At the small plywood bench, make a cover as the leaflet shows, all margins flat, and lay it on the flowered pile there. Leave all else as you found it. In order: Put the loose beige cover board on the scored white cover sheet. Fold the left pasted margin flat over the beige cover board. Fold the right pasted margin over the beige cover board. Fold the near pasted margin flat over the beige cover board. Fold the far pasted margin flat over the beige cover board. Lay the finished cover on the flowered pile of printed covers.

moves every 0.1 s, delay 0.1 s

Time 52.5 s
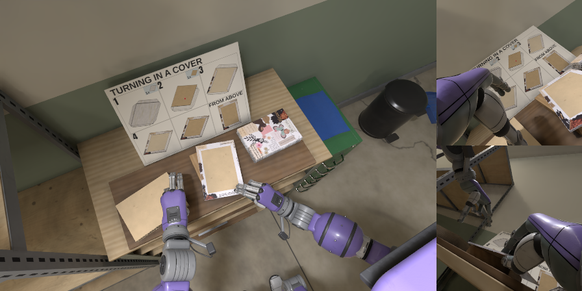C567 R515714304415533541470406515000t515539623i523553625m508553625r490540559e622695248 L469695297490585552516553417092t515507625i523400626m507400625r490460566e469684179

Re508491522
Ri499485493r500501498e507490523
R500500500e505489523
Re504488523
Ri494487494r500501499e502487524
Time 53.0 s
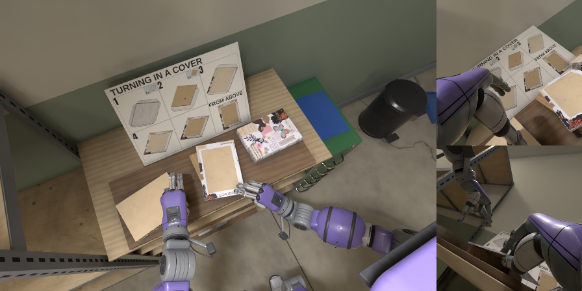C567 R515713304415533541470406514000t516538623i526552625m506552625r490542556e626690259 L469695297490585552516553417092t515507625i523400626m507400625r490460566e468684179

Re501487525
Re499486526
Re497485526
Re495484525
Re494485522
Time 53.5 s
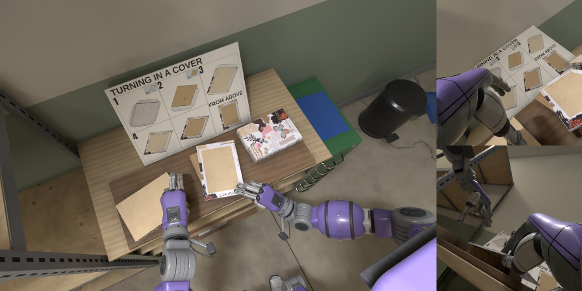C567 R515713304415533541470406515000t515539623i523552625m506552625r490543555e626683272 L470695297490585552516553417092t515507625i523400626m507400625r490460566e469684179

R500499501
R499497500
R499491499500500501500
R500484500502500504500
R500475500503500507500e503495505
